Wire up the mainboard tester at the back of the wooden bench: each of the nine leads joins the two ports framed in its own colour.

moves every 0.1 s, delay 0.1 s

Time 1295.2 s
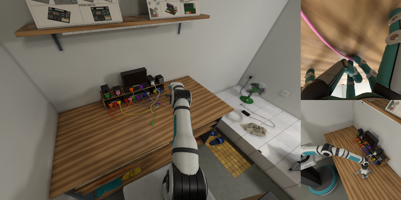C543 R573705454534594506592465517024t500528600i611464629m509510646r488514649l388463629e542601359

R500501498
R500500498
hold
R499499498
R500498498
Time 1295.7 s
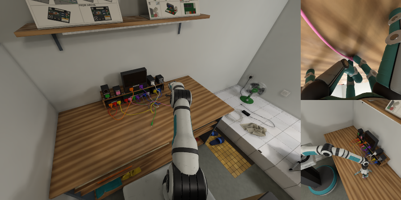C543 R573705454534594506592465517024t500528600i611464629m509510646r488514649l388463629e542601359

R500497499
R500497499m499502501
Rm498502502
Rm497502501r507497497
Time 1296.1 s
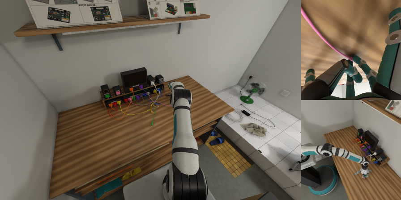C543 R573704454534594506592466517024t500528600i611464629m509511646r487512649l388463629e542600359

Rm494501500
Rm491500498
Rm489498496
Rm503504500r497504500
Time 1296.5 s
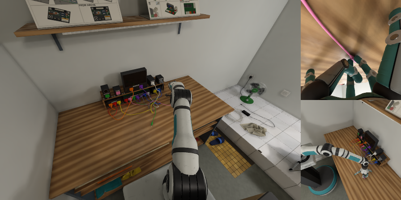C543 R573704454534594506592466517024t500528600i611464629m510513649r489511648l388463629e542600359

Rm504503500
Rm506502500r499506500
Rm505503501r499506500
Rm502503500r499505500
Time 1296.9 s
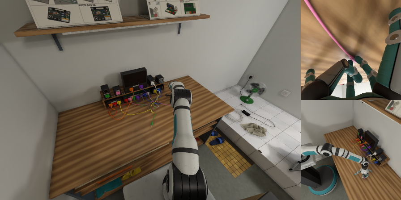C543 R573704454534594506592466517029t500528600i611464629m512515648r487515648l388463629e542600359

Rm500504500
Rm500503499r499502499
Rm500502499
Rm500501499
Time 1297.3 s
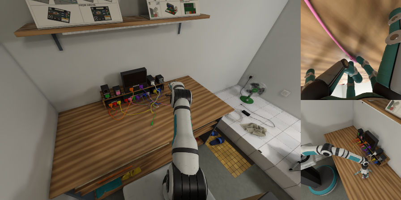C543 R573704454534594506592466517035t500528600i611464629m514519648r486519647l388463629e542600359

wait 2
R500496499
R500492499
R500489499
R500487499
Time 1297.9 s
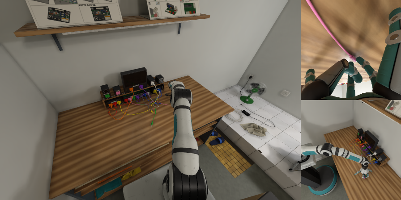C543 R573702454534594506592466517035t500528600i611464629m514520647r486520647l388463629e542599359

R500486499
R500488498
R500492499
hold
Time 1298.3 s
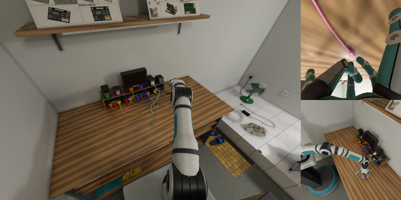C543 R573697454534594506592466517035t500528600i611464629m514520647r486520647l388463629e542596358

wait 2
Ri499500500l501501500
Ri487504510l512504509
Ri477507515l523507515
Ri476508514l524508515
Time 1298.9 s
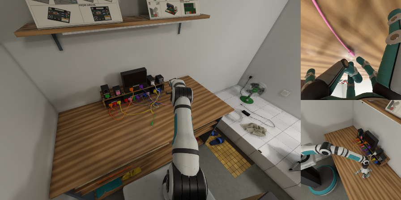C543 R573697454534594506592466517035t500528600i609465631m514520647r486520647l391465631e542596358

Ri474508512l525508512
Ri474509509l526509509
Ri473509506l527509507
Ri473509504l527509504
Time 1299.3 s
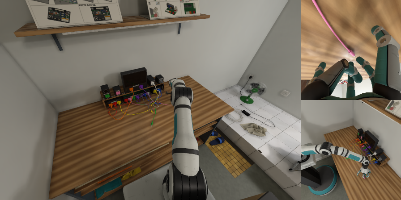C543 R573697454534594506592466517035t500528600i579474648m514520647r486520647l420474648e542596358

Ri473509501l527509501
Ri473508498l527509499
Ri475508497l526508497
Ri478507496l523507496
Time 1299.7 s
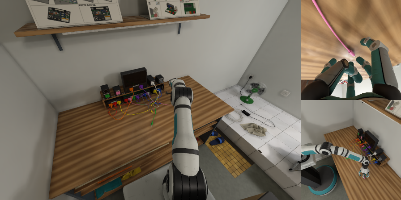C543 R573697454534594506592466517035t500528600i550484652m514520647r486520647l449484652e542596358

Ri494502497l507502496
Ri489504497l512504497
hold
hold
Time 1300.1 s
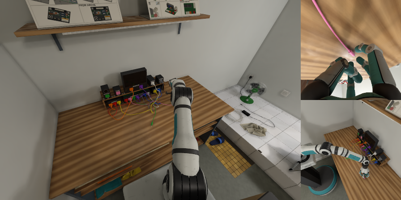C543 R573697454534594506592466517035t500528600i529490647m514520647r486520647l471490647e542596358

Ri496501500
hold
hold
hold
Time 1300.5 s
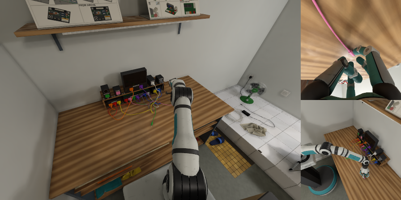C543 R573697454534594506592466517035t500528600i522493647m514520647r486520647l479493646e542596358

hold
hold
R501499499500501505500
R502500499499502510500
R504501499498503512500
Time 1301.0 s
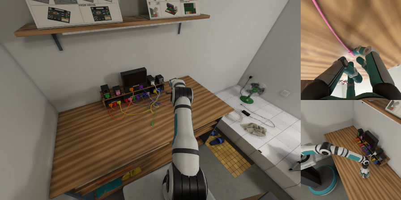C543 R573697454531595506593468516035t500528600i521493647m514520647r486520647l479493646e543596358

R503503499498504512500t500500501
R503506498498504511500
R502507498499503509500t500499500
R501507499500501505500t500500499
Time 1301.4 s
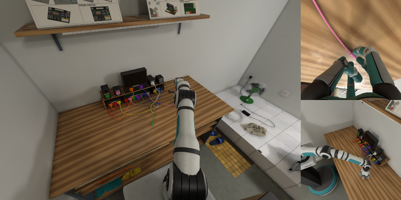C543 R574699454517599502598483512035t500528601i521493647m514520647r486520647l479493646e548602358

R500506499500500502500
R499505499
R499503499
R499501499t500500501
